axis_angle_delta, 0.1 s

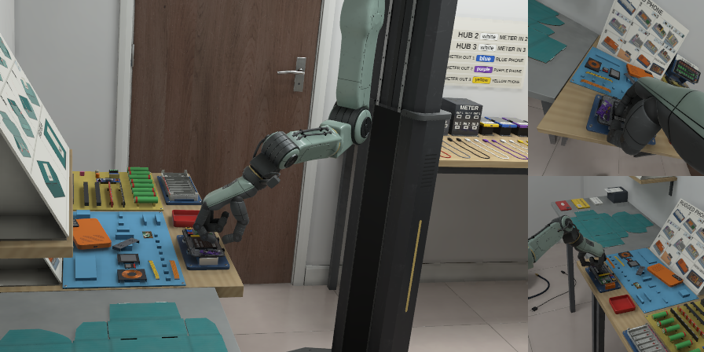R 500 104 40, 6 10 -99, 84 -54 0, 2, tips 22 41 129, 24 72 131, 8 52 88, -13 49 79. Camera 1319 1511 705, -53 -80 -29, -85 53 9

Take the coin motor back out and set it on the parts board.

position: 0.0 0.0 0.0; rotation: -0.21 -0.98 -0.06 0.2; gripper: 0.2; thumb: 0.0 0.0 0.0; index: 0.0 0.0 0.0; middle: 0.0 0.0 0.1
